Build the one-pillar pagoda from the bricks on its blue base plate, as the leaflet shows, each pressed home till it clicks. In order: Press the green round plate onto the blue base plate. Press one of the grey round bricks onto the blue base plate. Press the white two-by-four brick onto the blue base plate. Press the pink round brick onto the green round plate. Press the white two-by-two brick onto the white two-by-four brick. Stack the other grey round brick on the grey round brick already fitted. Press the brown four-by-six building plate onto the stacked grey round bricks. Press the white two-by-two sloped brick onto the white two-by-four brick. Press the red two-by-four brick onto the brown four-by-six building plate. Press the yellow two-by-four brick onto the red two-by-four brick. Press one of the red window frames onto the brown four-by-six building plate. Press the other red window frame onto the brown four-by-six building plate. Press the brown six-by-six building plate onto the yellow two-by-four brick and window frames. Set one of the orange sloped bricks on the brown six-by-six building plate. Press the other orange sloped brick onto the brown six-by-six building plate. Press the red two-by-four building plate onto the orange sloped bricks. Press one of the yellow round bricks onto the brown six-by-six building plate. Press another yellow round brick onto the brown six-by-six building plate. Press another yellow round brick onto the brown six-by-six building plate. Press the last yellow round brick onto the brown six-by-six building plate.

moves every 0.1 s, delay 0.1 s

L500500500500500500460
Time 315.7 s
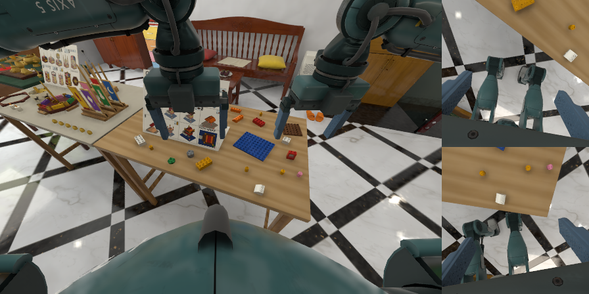C546 R554556316500600501600500500110e620514282 L490552311499600500600501501110e417508301 E499546

L496505504500499500460
L490513509500498500460
L484523516500497500460
L479530521500496500460
L475535525500496500466
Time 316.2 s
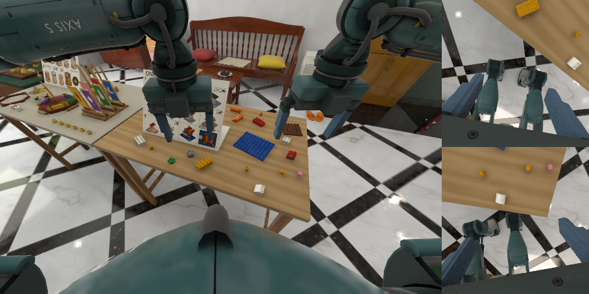C546 R554556316500600501600500500110e620514282 L486559316499600500600501505077e414511301 E499546

L474537526500495500500
L474538526501495500500
L474538526501495500500e483520494
L474538526500495500500e485518494
L474538526500495500500e488518495
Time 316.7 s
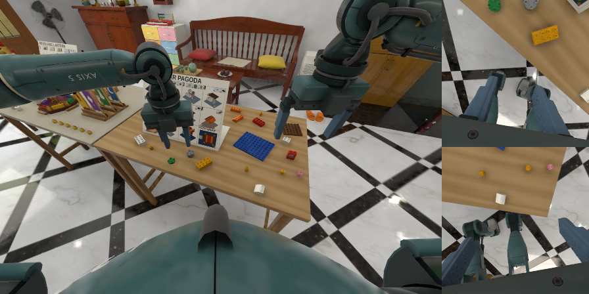C546 R554556316500600501600500500110e620514282 L471580331500600500599500514048e404525299 E499546

L474539526501495500500e492518497
L474539525501495500500
L475539524500495500500
L476539524500495500500
L479537522501496500500
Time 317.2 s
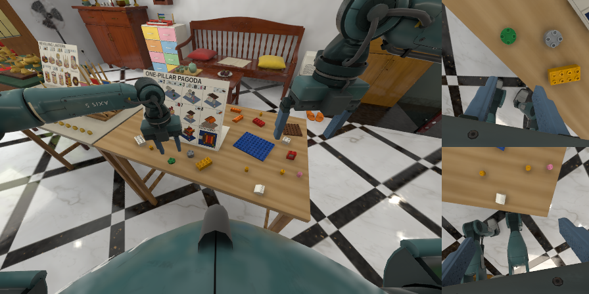C546 R554557316500600501600500500110e620514282 L460599342500600499598500522048e401533298 E499546

L482533518501496500500
L487527513
L491522509
L496514504500499500500
L499506502
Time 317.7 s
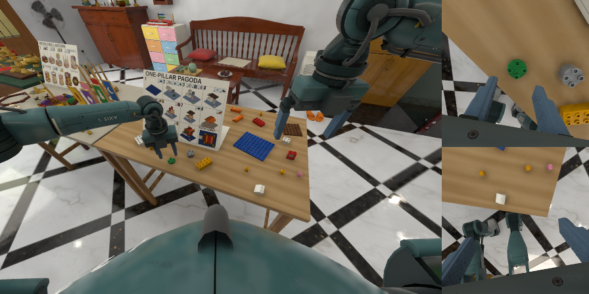C546 R554557316500600501600500500110e620514282 L452614350500600500596500527048e401541298 E499546

hold
hold
L500500500501501500500
L500503501501508500500
L499506502500515500500
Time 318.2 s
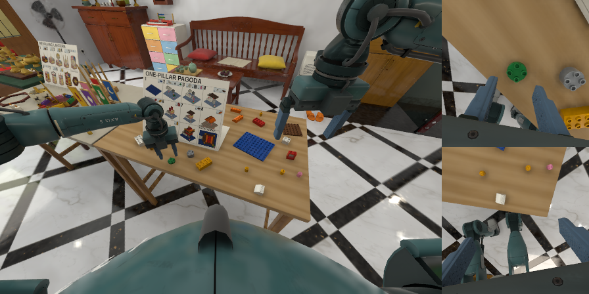C546 R554557316500600501600500500110e620514282 L452615350500600501597500526048e401541298 E499546

L499508503500518500500
L500508503500519500500
L500508503500519500500
L500509502500519500500
L500509501501519500500
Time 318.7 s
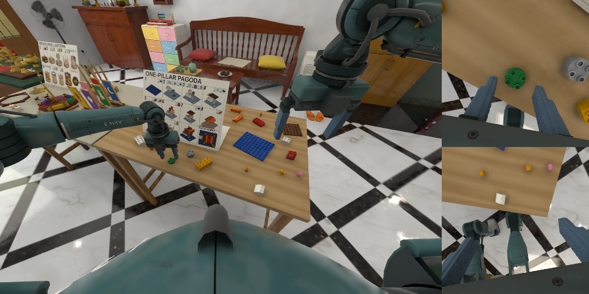C546 R554557316500600501600500500110e620514282 L452619352500600500599500490048e403544299 E499546

L500509501501518500500
L500509501500514500500
L500509500500510500500
L500506500
L500503500500502500500
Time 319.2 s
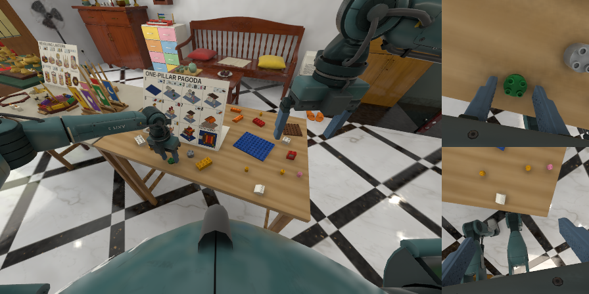C546 R554557316500600501600500500110e620514282 L452623352501600501595500468048e403546299 E499546

L500500500
L500500499500500500460
L500500500500500501460
L500500500500500501460
L500500500500500500463
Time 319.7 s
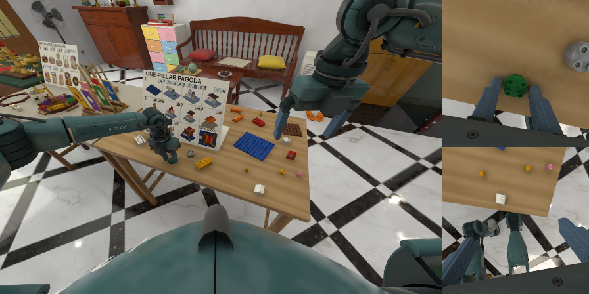C546 R554557316500600501600500500110e620514282 L452624352500600500594500467028e404546300 E499546

hold
hold
L500500500
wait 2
R506508500500502500500 L502489500
R513517499500504500500 L505478499e499485501
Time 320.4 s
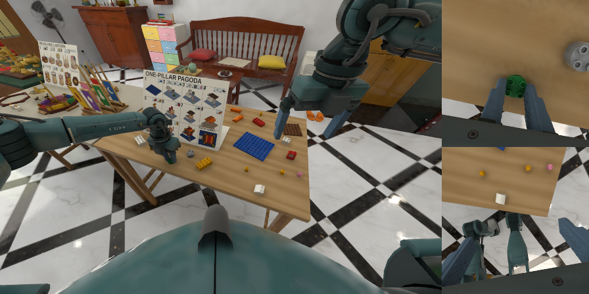C546 R554557316500600501600500500110e620514282 L452624352500600500594500467025e403546299 E499546

R521527498500506500500 L518472497500501500500e505483505
R525532499500507500500 L531473494500502500500e513488510
R528536499500508500500 L543479493500503500500
R529538499500508500500 L548486491500503500500
R528537499500508500500 L551492491499502500500
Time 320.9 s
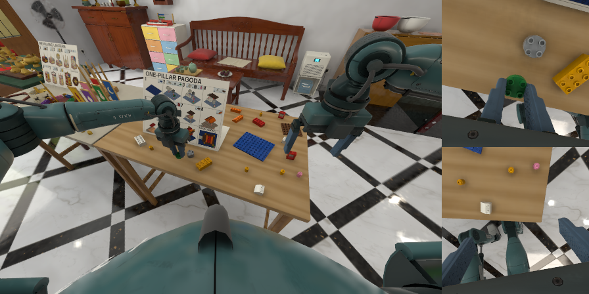C546 R566573315500600501599500488110e628522275 L466611349500600501593500464025e407540303 E499546

R527535499500508500500 L551496490499502500500
R524531498500508500500 L551499490500502500500
R521527499500506500500 L551500491500503499500
R516521499500504500500 L551501491500503499500
R512515500 L551502491500502500500
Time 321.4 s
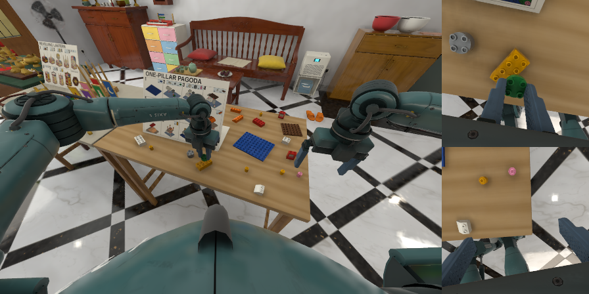C546 R579590314500600500597500475110e634532263 L495610344500600500592500460025e429541311 E499546

R506507500 L551503491500502500500
R502502500 L549503491500503500500
R500500500 L544504492
L537504493501502500500
L529503494
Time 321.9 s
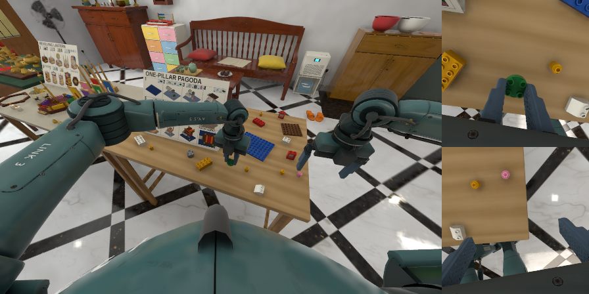C546 R581592314500600500597500475110e635533262 L517611339499600500590500457025e447543313 E499546

L521502496500501499500
L511501498
hold
L500500500
hold
B501500499
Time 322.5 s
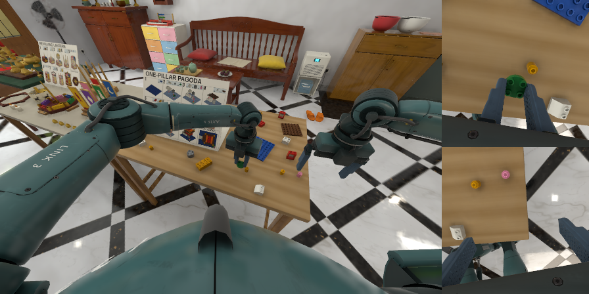C546 R581592314500600500597500475110e635533262 L524612338500600500590500456025e455544313 E499546

B509499489
B522498472
B537496454
B546495443
B547495442
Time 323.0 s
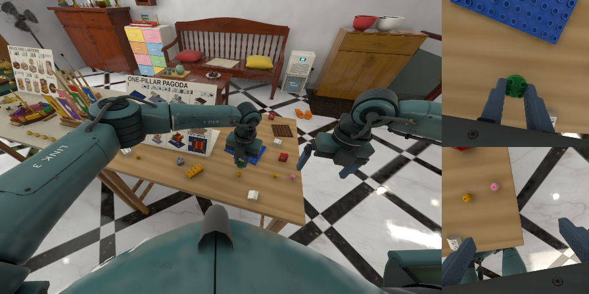C546 R581592314500600501597500475110e634533262 L524612338500600500590500456025e453544309 E499546

B541496450
B528498466
hold
hold
hold
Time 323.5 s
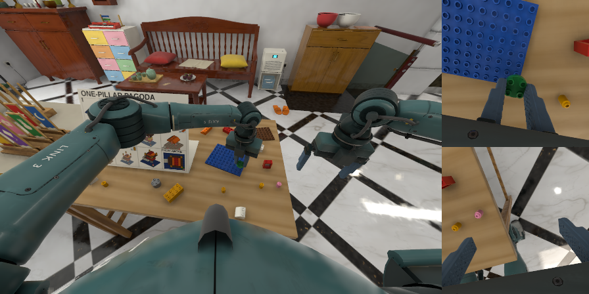C546 R581592314500600500597500475110e635532262 L524612338500600500590500456025e455544313 E499546

hold
hold
hold
L500501500
L500507501
L500514501
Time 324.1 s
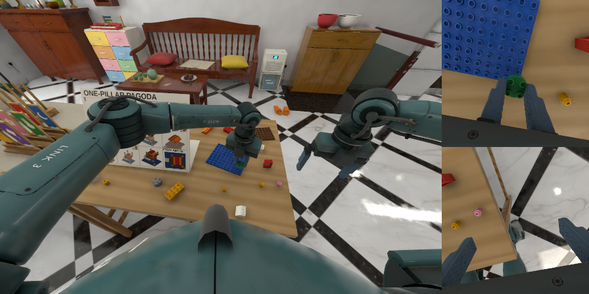C546 R581592314500600500597500475110e635532262 L524612338500600500590500456025e455544313 E499546

L500515501
L500512501
L500507500
hold
hold
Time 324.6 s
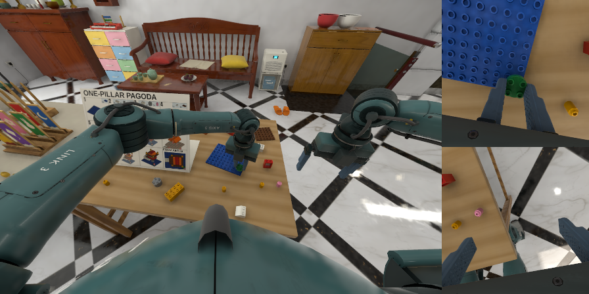C546 R581592314500600500597500475110e635532262 L524618338500600500590500456025e456547312 E499546

hold
L497503499500499501500
L494506497
L495507498
L498505500
L500503502
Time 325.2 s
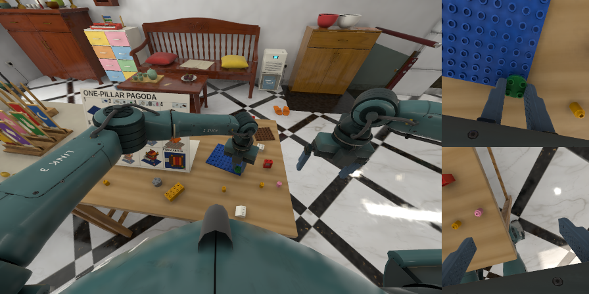C546 R581592314500600500597500475110e635532262 L523620337499600500590501456025e455548312 E499546

L501503502
L501505501
L500507499
L500510499
L500513499
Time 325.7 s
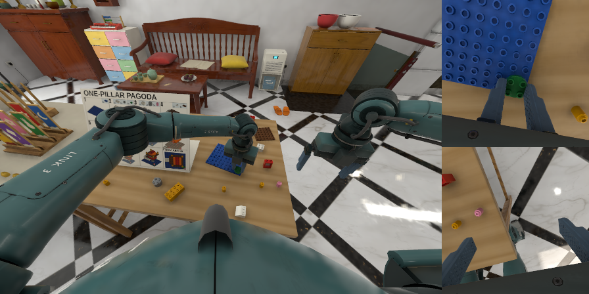C546 R581592315500600501597500475110e635533262 L523622338499600501590501457025e455549312 E499546

hold
hold
L500507499
L500503499
L500500499
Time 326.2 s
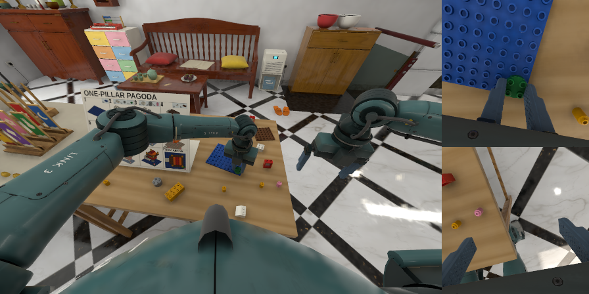C546 R581592315500600500597500475110e635533262 L523622338499600501590501457025e455549312 E499546

L500498499
L500497500
hold
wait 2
L500501500
L500502500500500500510
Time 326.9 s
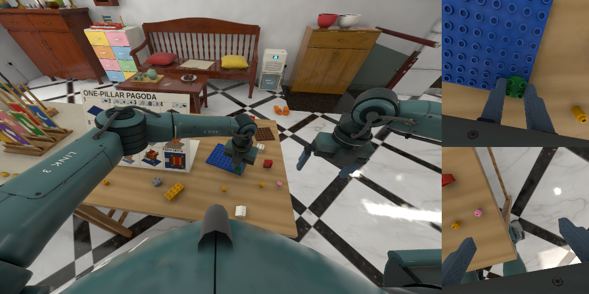C546 R581592314500600500597500475110e635532262 L523622338499600500590501456025e455549312 E499546

L500502500500500500508
hold
hold
L499499499500499500500
L497490499500498500500
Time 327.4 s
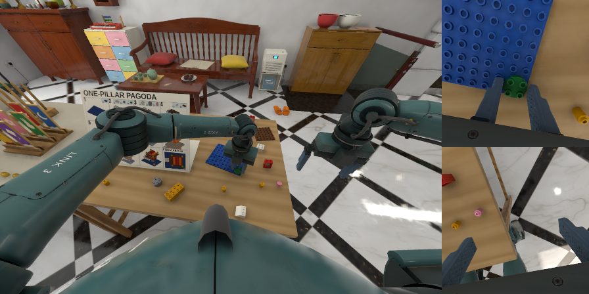C546 R581592314500600500597500475110e635532262 L523622338499600500590500457033e455549312 E499546

L491481498500496500521
L476479495500492500500
L461484492500488500500
L451488491500486500500
L449491489499485500500
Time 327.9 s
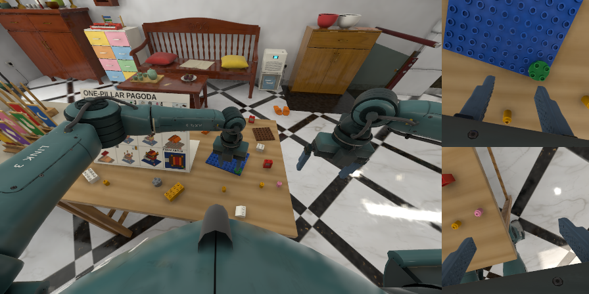C546 R581592314500600500597500475110e635532262 L511614336500600501595501469054e444544313 E499546

L447493489499484500500
L447495489499484500500
L447496489500485501500
L447497489500485501500
L447498490500484500500
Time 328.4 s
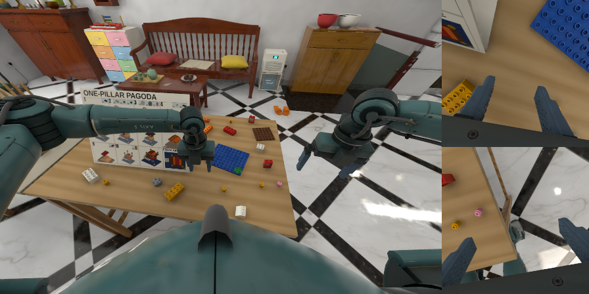C546 R581592314500600500597500475110e635532262 L484611330499600501600501496054e417541307 E499546

L447499490499484500500
L447501489499485500500
L449502489500485500500
L454504491500487500500e468496469
L461506492500489501500
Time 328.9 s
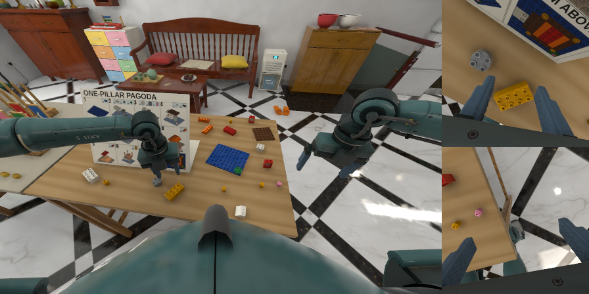C546 R581592314500600500597500475110e635532262 L457611325500600501597500524054e394540292 E499546

L472508494499493501500
L481509496499496500500
L490506499500498500500
hold
hold
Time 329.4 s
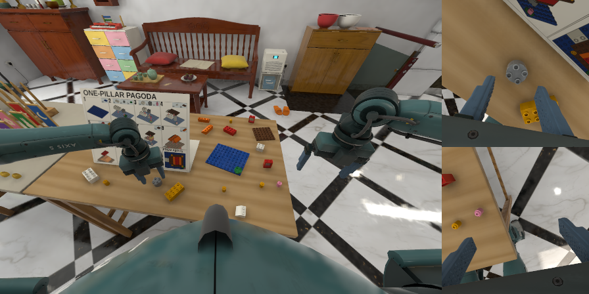C546 R581592314500600500597500475110e635532262 L445614323500600500594500534054e385540283 E499546

hold
L499507504
L498513507
L498518506
L499518502
L500516500
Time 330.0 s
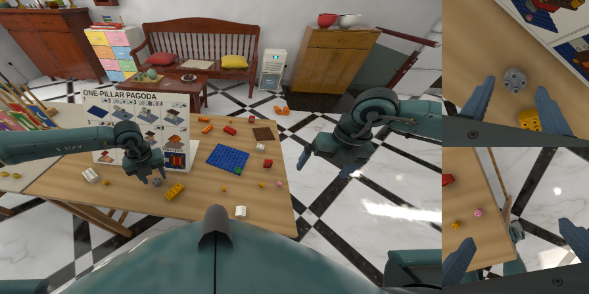C546 R581592314500600500597500475110e635532262 L445618325500600500594500533054e386541284 E499546

L501511500
L500506500
hold
hold
L500500500500500500460
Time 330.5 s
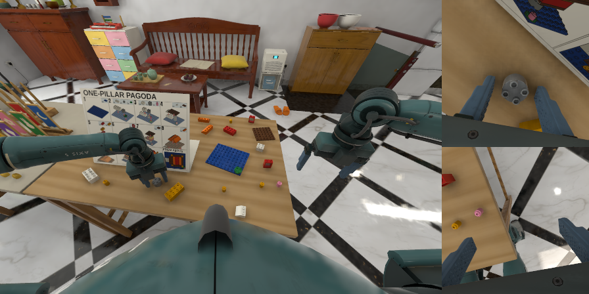C546 R581592314500600500597500475110e635532262 L445624325500600500594500533054e387544285 E499546

L500500500500500500460
L500500500500500500460
L500500500500500500460
L500500500500500500465
hold
